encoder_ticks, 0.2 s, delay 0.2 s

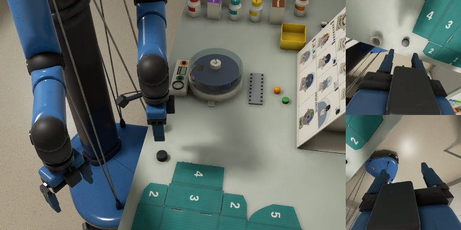R joints 34 8 102 0 -110 -34, 412 -442 144, 0 0 -100, 0 -100 0, 94. L joints -46 25 74 0 -99 85, 432 -146 121, 0 1 -100, 64 -77 0, 50. Torso joints 833. Base. Camera 1046 -717 1113, -47 48 -75, 75 66 -5
2438,2144,3204,2048,797,1658,94,1527,2329,2892,2046,921,3018,50,833,0,0,2048

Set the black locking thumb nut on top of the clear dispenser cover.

2439,2144,3203,2048,797,1658,94,1522,2350,2724,2047,1073,3029,50,833,0,0,2048
